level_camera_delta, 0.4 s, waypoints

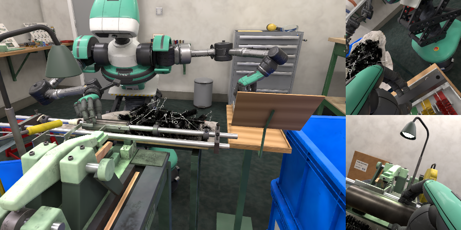R -269 327 709, 30 71 -64, -16 -62 -77, 42, tips 15 20 124, 24 73 125, 7 80 125, -10 41 61, -21 40 55. L 316 329 949, 1 100 1, 98 0 -19, 13, tips 15 -34 123, 23 -62 125, 6 -62 125, -10 -43 56, -22 -42 51. Base. Camera 1092, 0 39 92, 100 1 0

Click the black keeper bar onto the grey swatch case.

R499503499501500500485t501506499i500497499m500497500r500500500l500500500 L500504499500500500487t502479492i498511496m500509496r500500500l501501500 B500500500
